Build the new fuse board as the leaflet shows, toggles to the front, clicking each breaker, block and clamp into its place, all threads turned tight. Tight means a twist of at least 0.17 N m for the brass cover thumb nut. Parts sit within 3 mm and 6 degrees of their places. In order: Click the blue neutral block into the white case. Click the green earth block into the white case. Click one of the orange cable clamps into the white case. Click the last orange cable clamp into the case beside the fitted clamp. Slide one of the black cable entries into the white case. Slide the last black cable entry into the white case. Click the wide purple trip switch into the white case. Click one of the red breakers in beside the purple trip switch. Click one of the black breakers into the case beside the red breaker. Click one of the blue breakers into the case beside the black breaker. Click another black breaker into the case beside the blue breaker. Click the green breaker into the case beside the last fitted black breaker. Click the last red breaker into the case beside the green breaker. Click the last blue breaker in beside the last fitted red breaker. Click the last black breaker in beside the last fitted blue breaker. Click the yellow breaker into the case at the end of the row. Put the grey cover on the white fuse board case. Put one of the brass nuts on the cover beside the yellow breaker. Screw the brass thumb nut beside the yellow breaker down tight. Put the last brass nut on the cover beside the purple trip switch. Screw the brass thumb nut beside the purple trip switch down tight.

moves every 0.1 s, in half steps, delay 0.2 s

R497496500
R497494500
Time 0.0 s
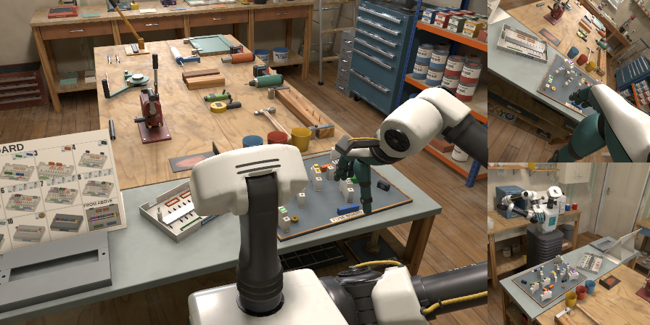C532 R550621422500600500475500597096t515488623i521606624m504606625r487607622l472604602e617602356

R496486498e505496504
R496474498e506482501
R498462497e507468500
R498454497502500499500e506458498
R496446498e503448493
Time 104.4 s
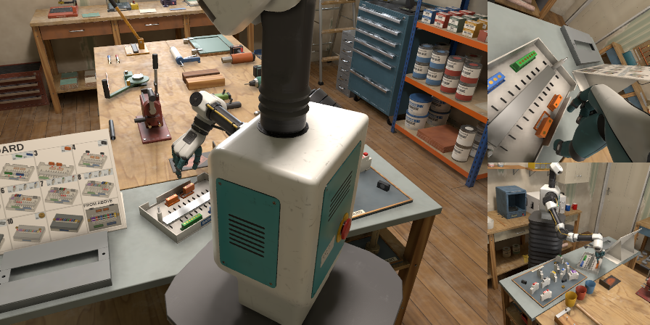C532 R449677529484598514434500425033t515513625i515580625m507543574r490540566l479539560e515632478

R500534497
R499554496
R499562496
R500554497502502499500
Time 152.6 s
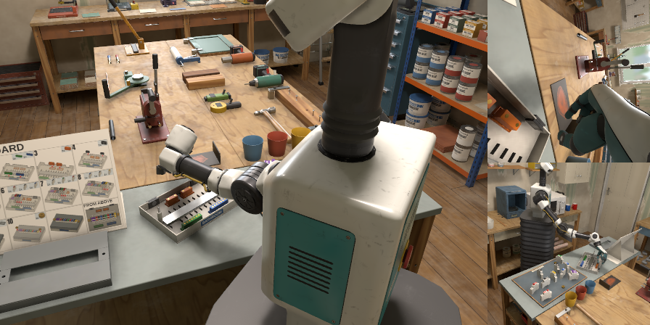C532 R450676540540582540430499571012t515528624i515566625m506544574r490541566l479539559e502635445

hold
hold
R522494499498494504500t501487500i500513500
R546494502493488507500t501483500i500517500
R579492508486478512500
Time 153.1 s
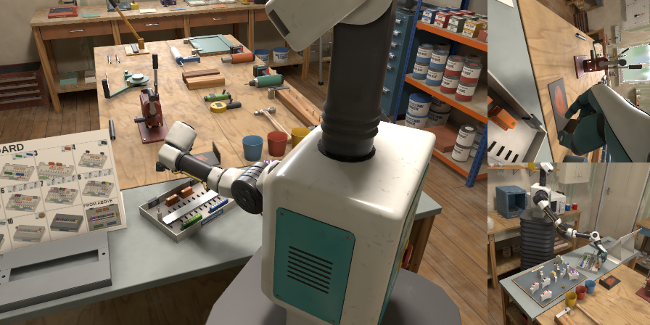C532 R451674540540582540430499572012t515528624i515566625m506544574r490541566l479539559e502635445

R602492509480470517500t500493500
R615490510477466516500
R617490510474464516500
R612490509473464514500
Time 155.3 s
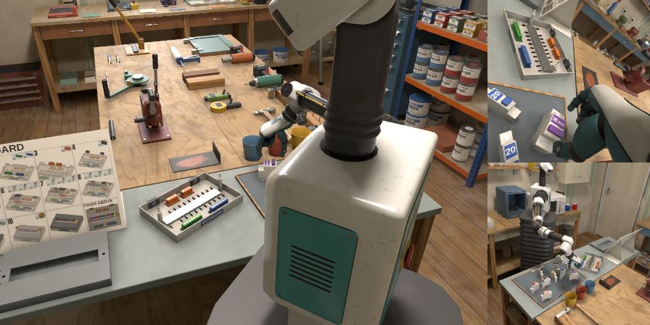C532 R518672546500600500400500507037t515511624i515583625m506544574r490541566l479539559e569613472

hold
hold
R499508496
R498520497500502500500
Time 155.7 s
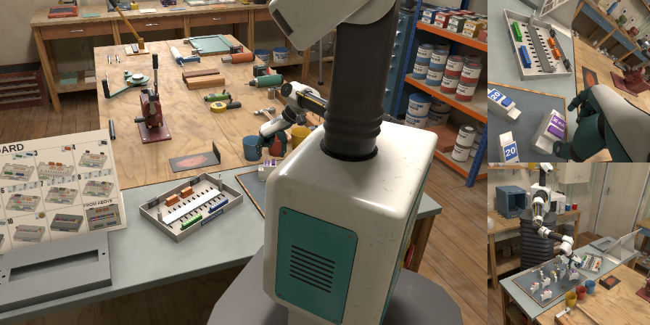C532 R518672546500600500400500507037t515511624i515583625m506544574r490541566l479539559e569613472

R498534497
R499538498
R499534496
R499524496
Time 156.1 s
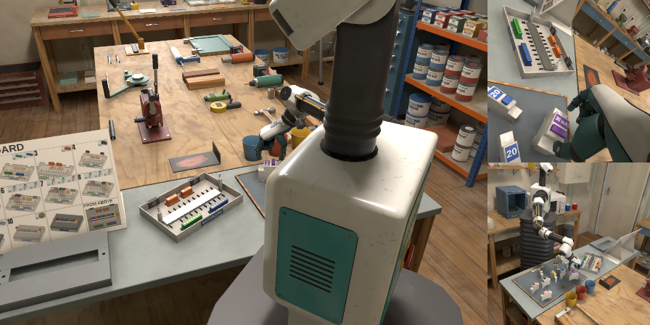C532 R518677546500600500400500508037t515511624i515583625m506544574r490541566l479539559e567615472

hold
hold
R499496496
hold
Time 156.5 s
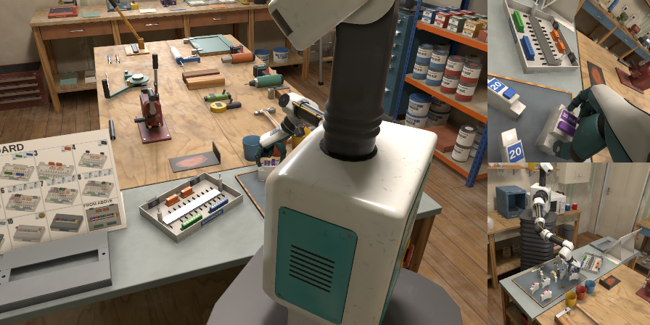C532 R518683546500600500400500508037t515511624i515583625m506544574r490541566l479539559e564618471

hold
Rt500506500i500495500
hold
Ri500495500
Rt500504500i500495500
Ri500495500
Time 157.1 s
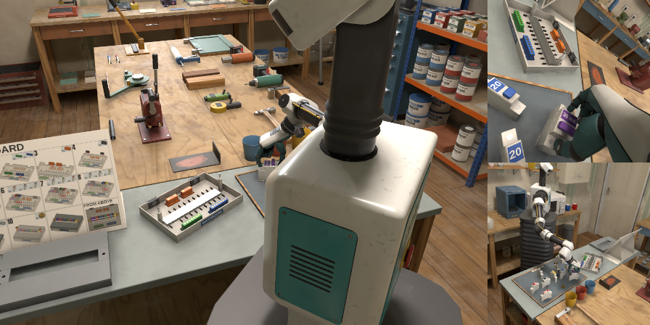C532 R518683546500600500400500508031t515515624i515579625m506544574r490541566l479539559e563618471

Rt500499500i500495500
Rt500502500i500498500
Rt501510499i501491499m500500498r500500499l500500499
Rt501518497i502485497m500500497r500500497l501500497
Rt501519496i502483496m500500497
R500484497t501520496i502481496m500500497r500500497l501501497
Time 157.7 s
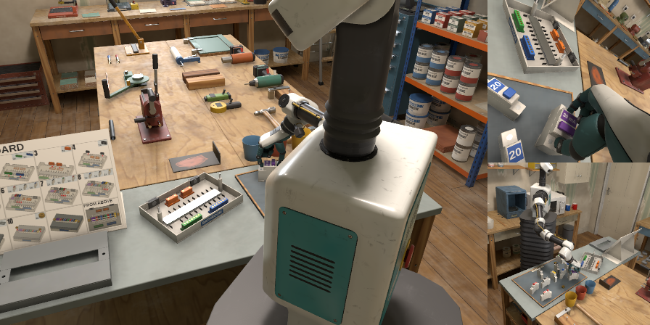C532 R517683546500600500400500508027t515517624i515574625m506544574r490541566l478539559e563618471

R500466497m500500497r500500497
R500436497i502481495m500500497l500500498
R501408494m500500497r500500497l500500498
R487398485500504500500
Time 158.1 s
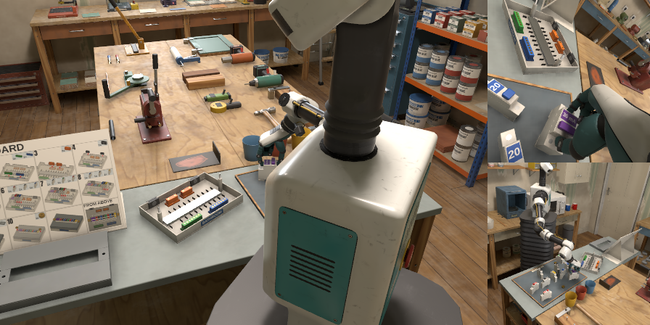C532 R518681546500600500400500508025t515519624i516573626m506544570r490541562l479540556e565617472

R462408471500510500500m500500497r500501497l500501498
R433438450500518500500
R411470436500522500500t502520496m500500497r499501498l500501498
R398492428498526501500
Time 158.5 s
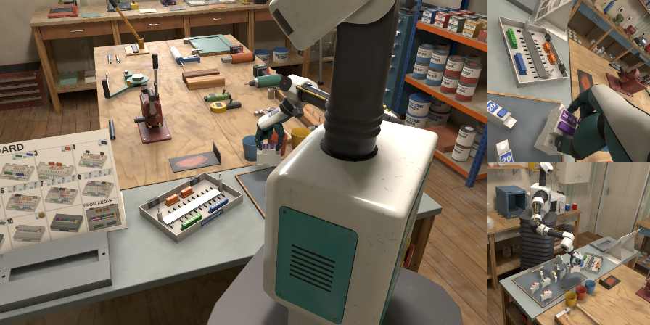C532 R515664544500600500401500511025t515518624i516573625m507544566r491541559l479540553e575608473

R392500427500526503500
R392498427501528502500m500501499r500501499l500501499
R396498429501528502500
R393496429500528500500
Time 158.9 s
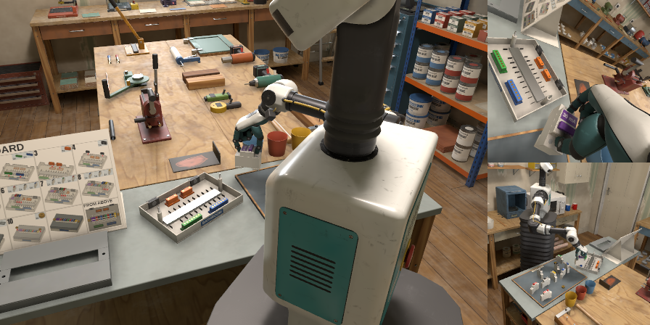C532 R496661531500600500404500527025t515518624i516573625m507544564r490542557l478541551e576612470

R393498429500526500500
R394498430500526500500
R396498429502526499500
R396498429502528499500
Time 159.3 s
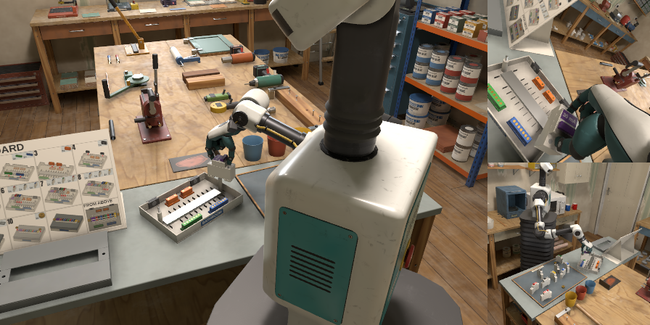C532 R475661518500600500410500544025t515518624i516573625m506545563r490542556l478542551e557635461

R396498429502528499500
R401506430500526500500
R408520435502522499500
R431546451502518499500
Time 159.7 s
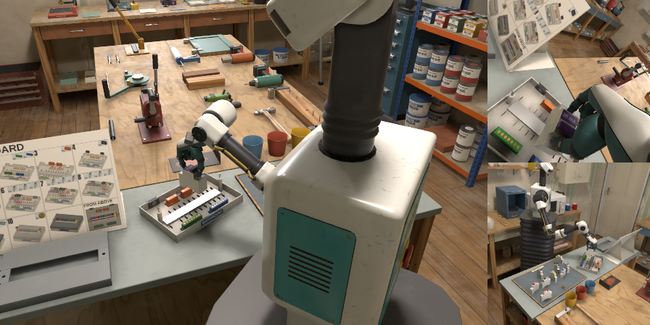C532 R453661504500600500420500561025t515518624i516573625m506545563r490542556l478542551e527648443

R462572471
R489580488
R500564497
R502538499
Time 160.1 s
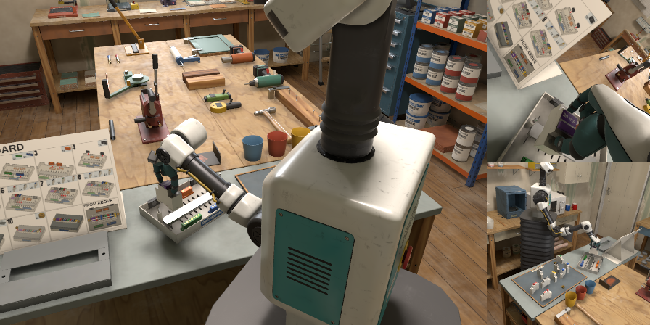C532 R439670494500600500428501570025t515518624i516573625m506545563r490542556l478542551e512650428

R500514497
R499500496
hold
hold
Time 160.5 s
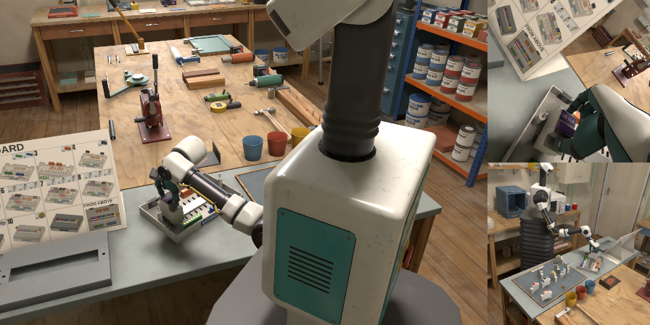C532 R439680494500600500428500570025t515518624i516572625m506545563r490542556l478542551e514652426

hold
hold
R502494499
R502494499
hold
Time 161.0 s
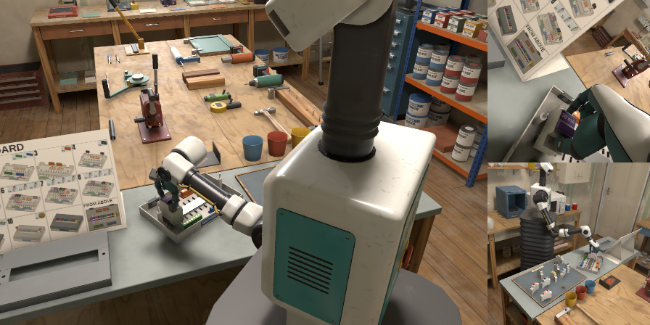C532 R439680494500600500428500570025t515518624i516572625m506545563r490542556l478542551e514652426

hold
R504496502491502511500
R507498507480502524500
R511502509479500525500
R510502507484500519500
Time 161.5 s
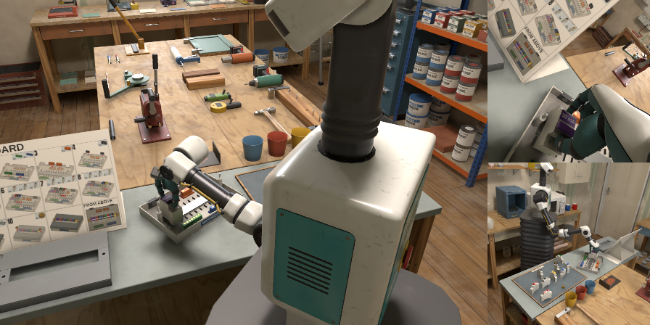C532 R439680495495600496429500570025t515518624i516572625m506545563r490542556l478542551e515652427

R507500503490500510500
R502498499
R502498499
R503498500
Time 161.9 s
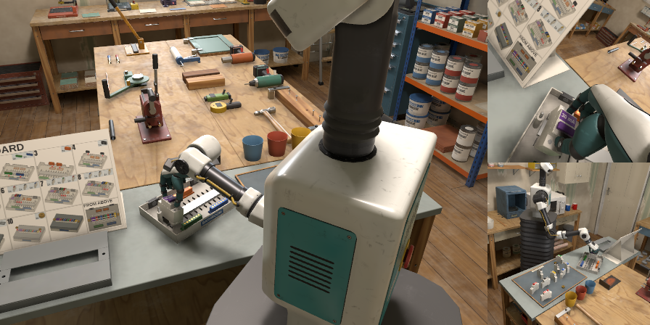C532 R440681496484598486429499570025t515518624i516573625m506545563r490542556l478542551e522652433

R507496503
R507496503
R503496500503500498500
R499494496508500494500
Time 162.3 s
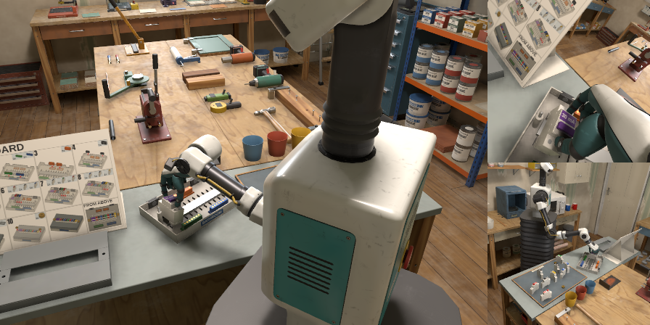C532 R441681497484598486429499570025t515518624i516573625m506545563r490542556l478542551e523652433

R493494490510500490500
R491496487514500488500
R488498486515500487500
R491500487512500486500
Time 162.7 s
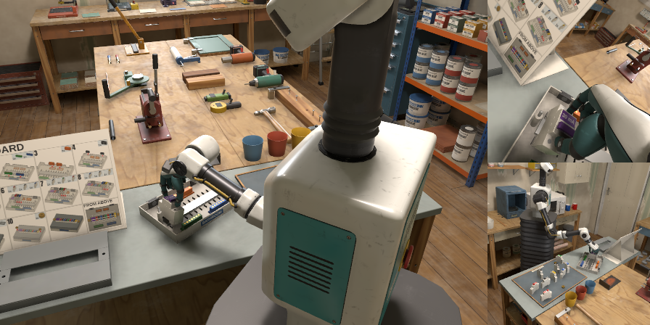C532 R440681496489599490429499570026t516518624i516572625m506545563r490542556l478542551e521652432

R491502487511500487500
R493504490510500490500
R494504492
R499506496
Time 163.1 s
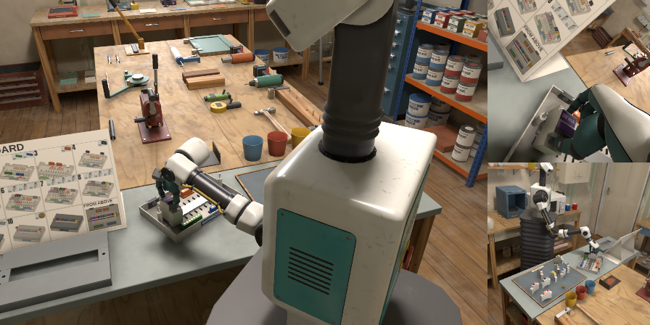C532 R439681495497600499429499570025t515518624i516572625m506545563r490542556l478542551e515652427

hold
hold
R500514497
R500522497
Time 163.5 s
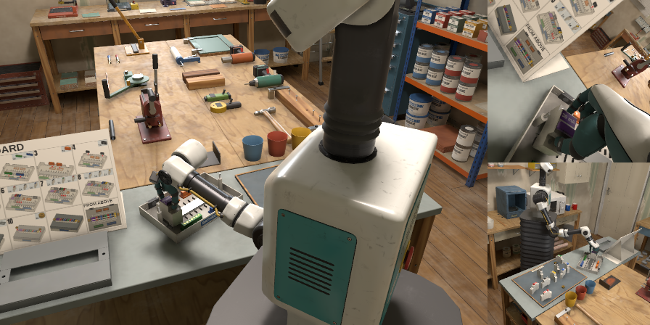C532 R438681494499600501429498570025t515518624i516572625m506545563r490542556l478542551e514652426

R499528496
R499530496i502483496r500501500
R500526497
hold
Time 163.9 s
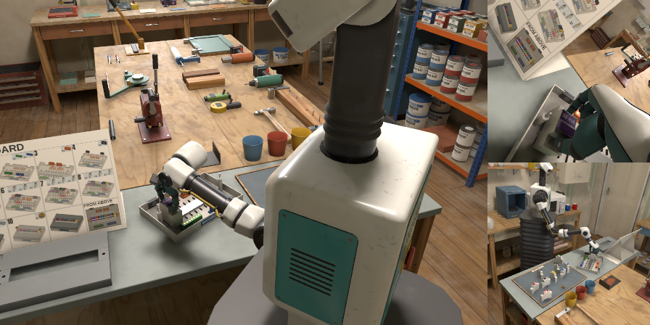C532 R438683494498600501429498570026t516518624i516572625m506545563r490543556l478542551e514652425

hold
R503514498
R502504496
R500496497
R500490497
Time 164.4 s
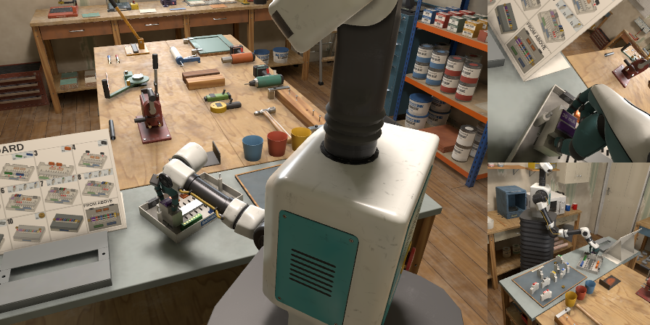C532 R438683494498600501429498570026t516518624i516572625m506545563r490543556l478542551e514652425

R500490497
hold
hold
R500494497t500510498i500491498
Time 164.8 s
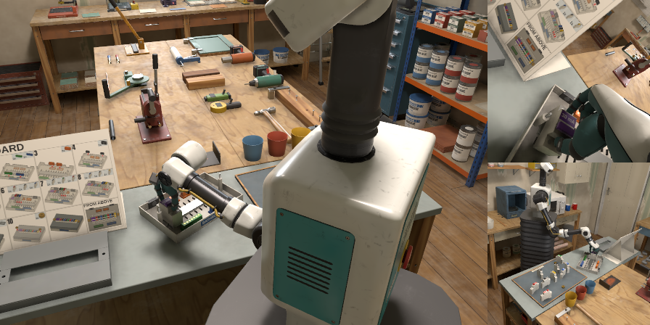C532 R438683494499600501429499570026t516518624i516572625m506545563r490543556l478542551e514652425

Rt500499500i500499500
R502496499t500498500i500502500
Rt500496500i500504500
Rt500493500i500508500m500499503r500499502l500499501
R500496497t500495500i500508500m500499506r500500504l501497503
R500484497t500498500i500505500m500500506r500499504l500499504
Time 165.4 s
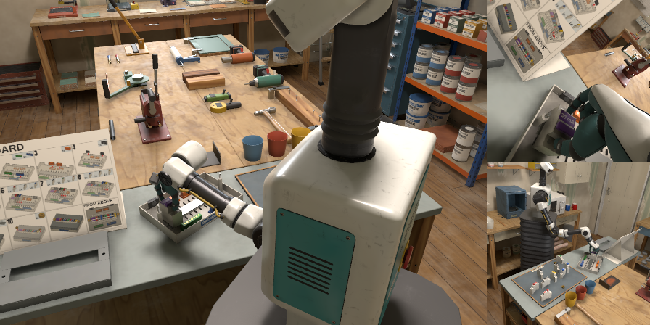C532 R438683494499600501429498570031t516514625i515576625m506545563r490543556l478542551e514652425

R503468498500502500500m500500506r500497504l500499503
R522450507500512500500m500500505r500497504l500499505
R543446519498524501500m500500504r500499505
R568458530498536501500l501500504
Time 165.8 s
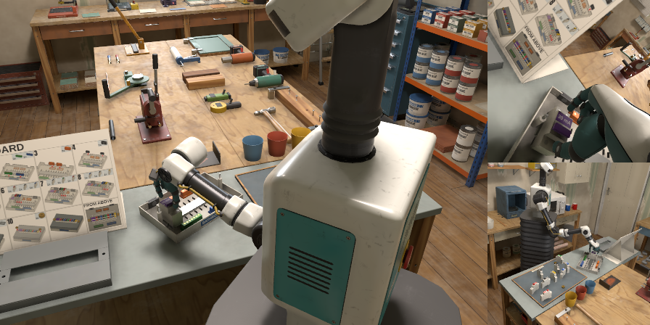C532 R439679495499600501430499571037t516511625i515582625m506544571r490541561l478540555e514652426

R582474540497542502500m500500501r500500502
R573486534497538502500t499500500r500500501
R552492525498528501500
R527494510500516500500
